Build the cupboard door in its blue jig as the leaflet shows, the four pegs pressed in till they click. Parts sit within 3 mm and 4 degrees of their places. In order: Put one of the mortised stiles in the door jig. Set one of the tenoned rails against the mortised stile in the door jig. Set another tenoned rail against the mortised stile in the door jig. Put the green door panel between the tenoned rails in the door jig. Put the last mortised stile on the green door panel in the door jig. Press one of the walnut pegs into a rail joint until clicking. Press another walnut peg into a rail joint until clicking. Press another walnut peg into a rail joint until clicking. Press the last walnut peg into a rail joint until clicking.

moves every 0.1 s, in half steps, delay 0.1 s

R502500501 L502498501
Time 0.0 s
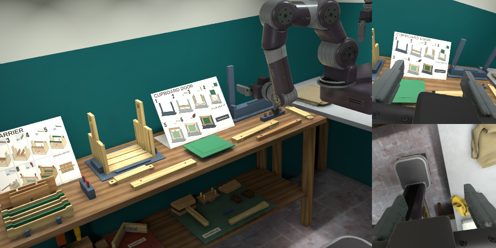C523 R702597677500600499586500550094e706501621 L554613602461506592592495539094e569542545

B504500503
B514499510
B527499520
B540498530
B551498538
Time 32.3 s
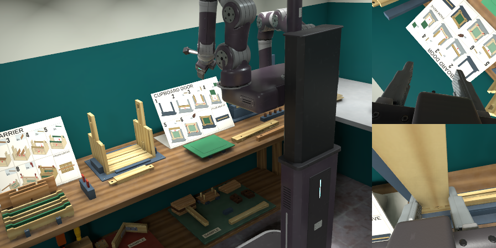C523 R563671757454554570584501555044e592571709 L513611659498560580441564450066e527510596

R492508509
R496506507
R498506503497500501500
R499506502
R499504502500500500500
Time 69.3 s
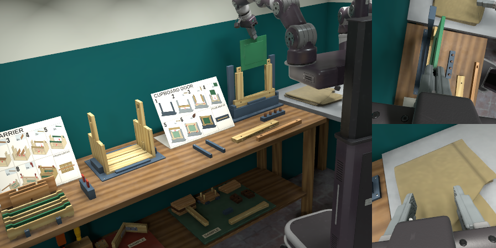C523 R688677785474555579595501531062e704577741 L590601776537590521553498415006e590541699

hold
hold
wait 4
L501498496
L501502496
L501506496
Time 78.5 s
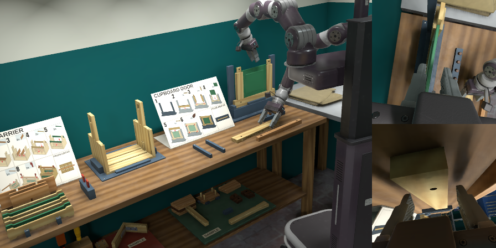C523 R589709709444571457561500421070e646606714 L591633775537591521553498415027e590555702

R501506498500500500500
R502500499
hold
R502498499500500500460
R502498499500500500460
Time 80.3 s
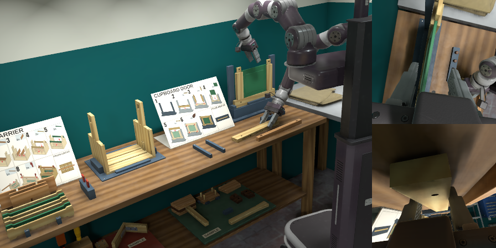C523 R589707709444571457561500421045e645603715 L589634770541590517556490418051e586554700

R504422514512496508500 L465514392466484459500
R506402523521492512500 L460512386465486456500
R505386533530490519500 L458512388463490454500
R503376540535490525500 L458512388461494453500
R502370544536492527500 L458516392461496455500
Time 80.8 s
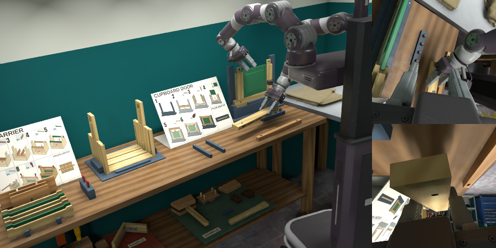C523 R590685715438572468564522426045e645575719 L578637744571571499553446435051e569563695

R504370545535494529500 L462516400462498458500
R506376543531496528500 L473514421472498469500
R511386541525500522500 L484508447481500480500
R512410531516502515500 L495502474491500489500
R508440521510502509500
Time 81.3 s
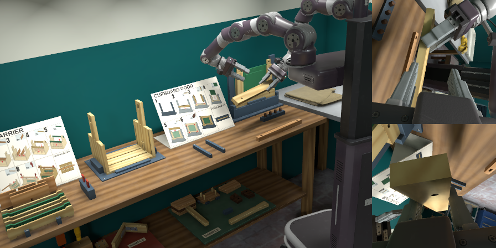C523 R591654727424563485557554438045e653551719 L569640724588546485535419453051e559577690

R504468509505500506500
hold
hold
hold
L511504497500502500500
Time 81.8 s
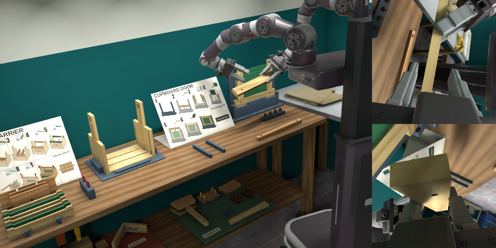C523 R591648729422562487556557440045e654548718 L569640724588545485534418453051e559578690

R502498499499500502500 L520510495
L533518495501502498500
L540522493502502499500
L542522491
L538518492
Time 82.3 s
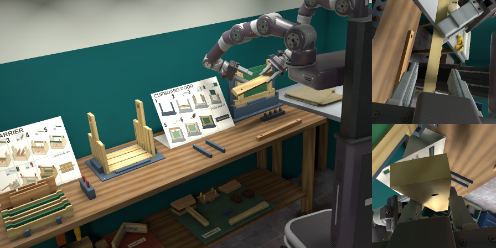C523 R591648729422561487555557440045e654549718 L576645723588544484532418452051e561577691

L529512494500500500500
L520506495
hold
L504500499
hold
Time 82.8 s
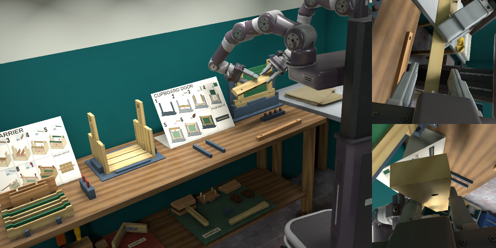C523 R591648729422561487555557440045e654549718 L581647722588544484532418452051e563576692

L502498499500500500460
L502496499500500500460
L502498499500500500460
L503498497500500500481
hold
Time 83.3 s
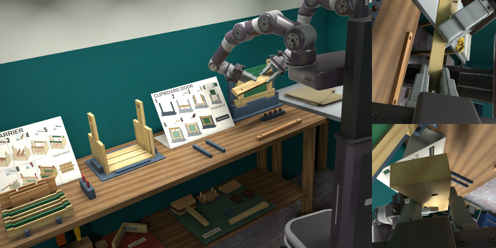C523 R591648729422561487555557440045e654549718 L581647722588544484532418452020e563577692

hold
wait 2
R504498499500500500521
hold
hold
R502498499
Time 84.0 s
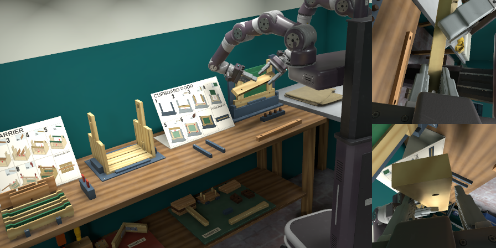C523 R591648729422562487556557440066e655549718 L581648722588544484532418452020e563577692

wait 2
R513490500
R525480501 L504496501502500501500
R544468505498502499500 L508490515507500506500
R560464507494504498500 L518480532513500514500
R572482509487510494500 L529464558526500524500
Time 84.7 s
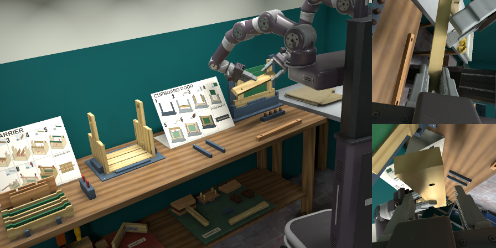C523 R599643730422562487555556438066e660542719 L582646726586549486536422449020e565573693

R577512508478518491500 L537450580537502531500
R568550503472528490500 L542438593546502534500
R555582497467538491500e503558540 L540430599551502532500e535448502
R546596491467540491500e496542528 L534426604551504532500e560432494
R539592486471538492500e495574530 L528428606551504533500e533456501
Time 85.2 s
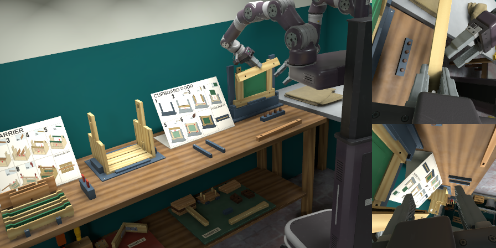C523 R615657731425566491539533414066e665551727 L592631750569572510551461424020e580552694

R531570486477528493500e497546516 L517440607544504536500e548456508
R524544490485520496500e500540515 L505456604535502537500e522480509
R514520496492510498500 L497474582524502532500e528496519
L493490554514502523500e516508515
L494496527507500512500e508506509
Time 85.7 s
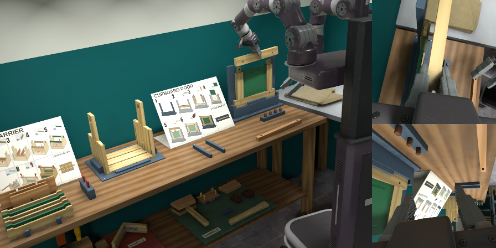C523 R620668729426567494526520405066e665560731 L594623773548583528554498416020e588547697

R499498496 L496498507e503504503
Le500502500
hold
hold
hold
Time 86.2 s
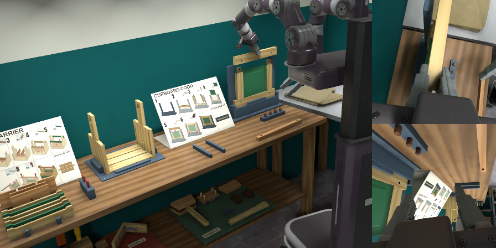C523 R620668729426567494526520406066e665560730 L593623774546584530554500416020e589547697

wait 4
L501502498
L500508500
L495514503500502500500
L492518506
L493518508
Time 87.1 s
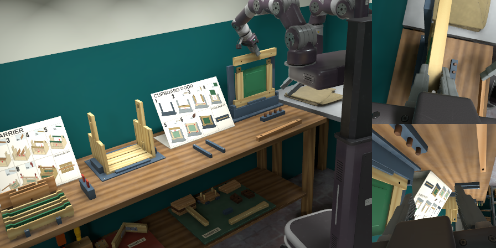C523 R620668729426567494526520406066e665560730 L592625774547584529553499415020e588550699

L494516507
L497514503
L499512502
L502510499
L501506498
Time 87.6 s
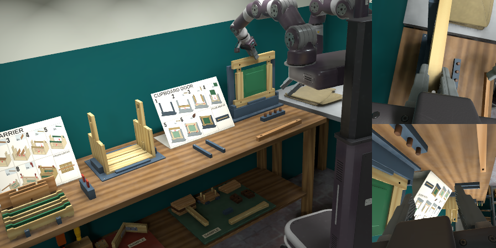C523 R620668729426567494526520406066e665560730 L591630776547584529553500415020e587554700

L501502498500500500500
hold
hold
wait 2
L503500497
L503504497
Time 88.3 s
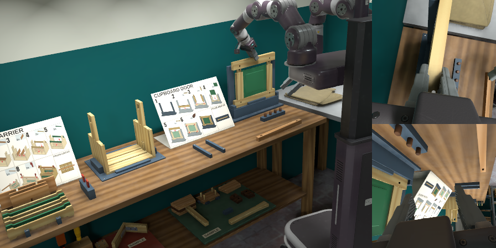C523 R620668729426567494526520406066e665560730 L591631776547584529553500415020e587555700

L502510499
L501516498
L501518498
L501518498
L503514497
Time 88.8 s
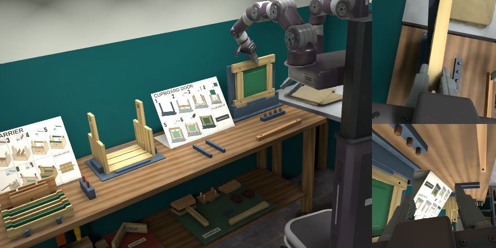C523 R620668729426567494526520406066e665560730 L591636776547584529553499415020e586557701

L502508499
hold
hold
hold
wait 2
L502502499499500502522
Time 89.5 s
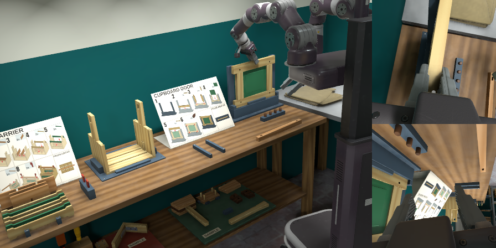C523 R620668729426567494526520406066e665560730 L591636776547584529553499415020e586558702

L502500499
L502498499
hold
hold
hold
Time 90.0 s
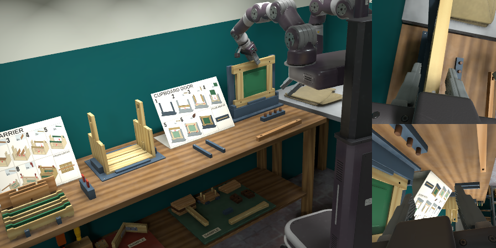C523 R620668729426567494526520406066e665560730 L591637777546584528553499415042e586558702

R502512515496504499470 L503486497
R502528536492510498500 L504474495
R504550566487516494500 L504458495
R505566589483520493500 L506448493
R504578595483522493500 L506452493
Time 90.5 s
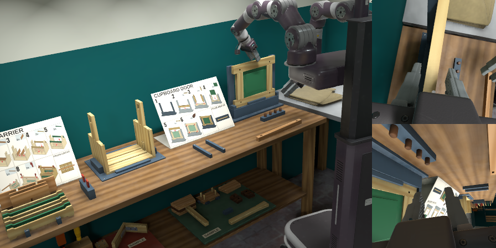C523 R620678741428569495517511402036e668570735 L592629776546584529553500415042e587552700

R503580588485520496500 L506464493
R502564563488516497500 L504480495
R501546538492512498500
R501524517496508499500
hold
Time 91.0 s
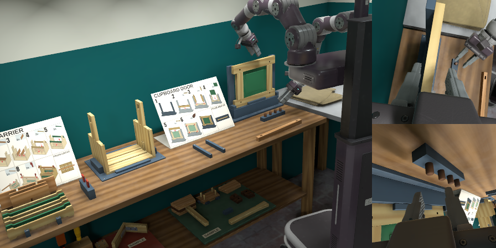C523 R620693756429571496505500400036e671587738 L592624775546584528553499415042e588549699

hold
hold
hold
R499506498
R495516496
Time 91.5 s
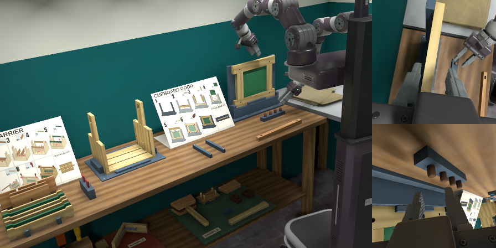C523 R620694756429571497505500400036e671588737 L592624775546584528553499415042e588549699

R493528496499498502500
R491534495
R493536496
R495532496
R497524497
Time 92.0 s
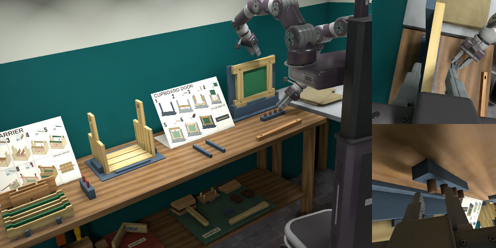C523 R617703756429570495506499400036e671598735 L592624775546584528553499415042e588549699

R499514498
R501506498
hold
hold
R501498498500500500464
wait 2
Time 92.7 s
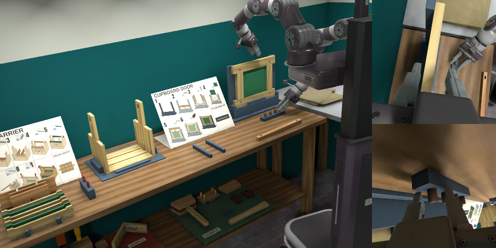C523 R617705756429570496506500400036e671600735 L592624775546584528553499415042e588549699

hold
hold
R501502496498500499500
hold
hold
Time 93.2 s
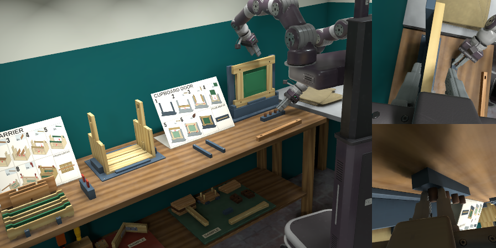C523 R617705756429570495506499400014e671600735 L592624775546584528553500415042e588549699

R501494498
R501484498
R501470498
R501462496501496496500
R499464498506486487500
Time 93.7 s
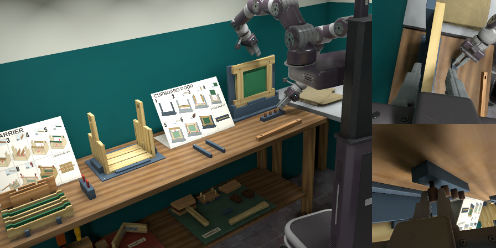C523 R617700756430571495506500400014e670594736 L592624775546584528553499415042e588549699

R497472497511476478500
R494480498517466470500
R492486500523460463500
R491488502528458460500
R490486505531458463500
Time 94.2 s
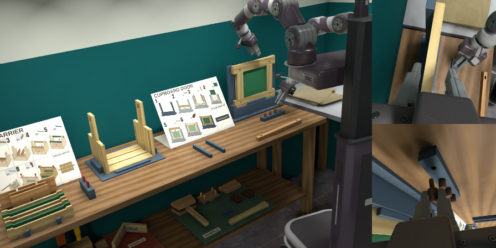C523 R615695756454588491537510408014e661583733 L592624775546584528553499415042e588549699

R492486506534456468500
R493484508537454471500
R499484510540454476500
R505486510543454481500
R509486513544454486500
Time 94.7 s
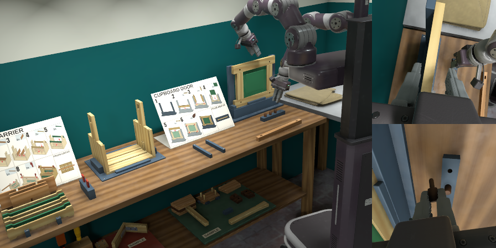C523 R614692759476597510574524437014e652576726 L592624775546584528553499415042e588549699

R512488516545454488500
R515490519544454492500
R516492523545454494500
R516494530544454498500
R517498536544454500500
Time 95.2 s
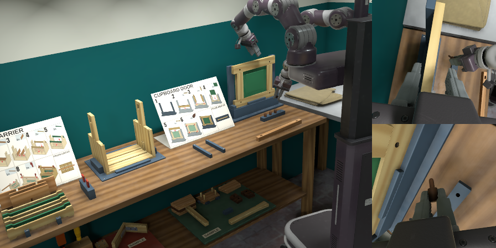C523 R617690765472589537593535486014e650574724 L592624775546584528553499415042e588549699

R511500541543452504500
R507502542542450506500
R501504540538450507500
R498504535533454508500
R499502525523464507500
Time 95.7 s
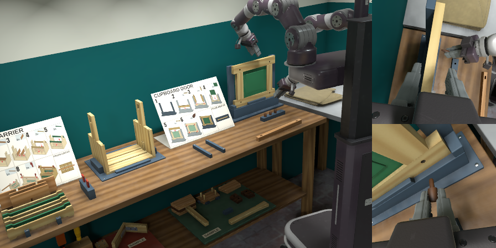C523 R617691776449571548585535539014e659584731 L592624775546584528553499415042e588549699

R500500515515476506500
R500498506508486502500
hold
R500498500500500500500
hold
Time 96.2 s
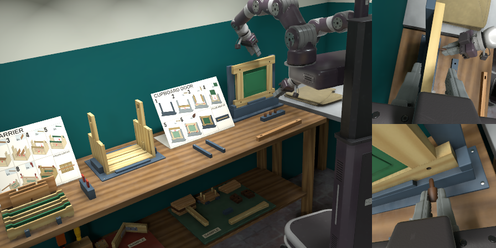C523 R617691778441566546579534551014e663587733 L592624775546584528553499415042e588549699

hold
hold
R499498502
R494498505
R491498510
R490498514
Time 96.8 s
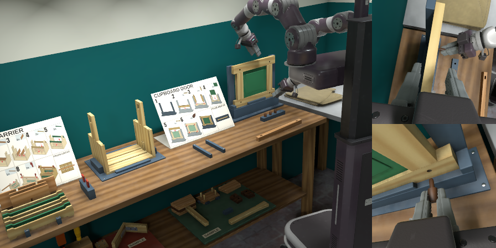C523 R615691780441567546579534551014e662587733 L592624775546584528553499415042e588549699

R489498516
R492496514
R495498509
R498498506
hold
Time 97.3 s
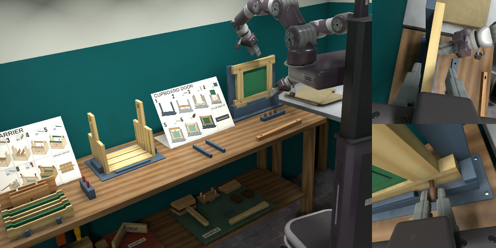C523 R613691783441566546579534551014e662589733 L592624775546584528553499415042e588549699

R500498500
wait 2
R500498500
R499498504
R496498507
R493498510
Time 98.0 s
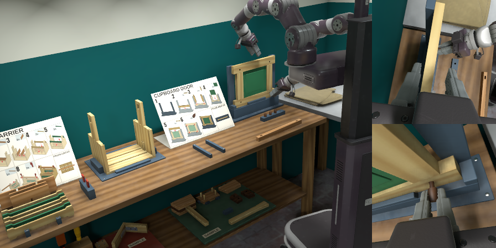C523 R613691783441567546579534551014e662589733 L592624775546584529553500415042e588549699

R492498512
R492498512
R491498516
R489498518 L500500500
R489498518
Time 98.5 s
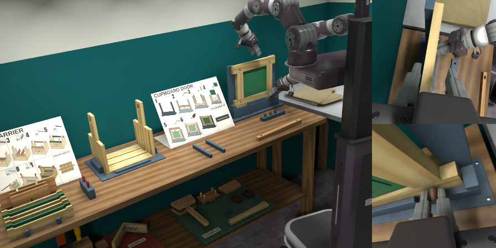C523 R612691785441567546579534551014e663591732 L592624775546584529553500415042e588550699

R491498516
hold
hold
hold
R496498507
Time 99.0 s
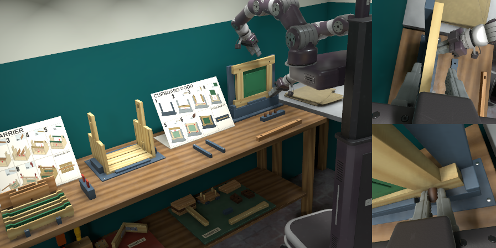C523 R612691785441567545579534551014e663591733 L592624775546584529553500415042e588550699

R500498500502502501500
hold
R500498500502502501518
hold
R500498500500500500500
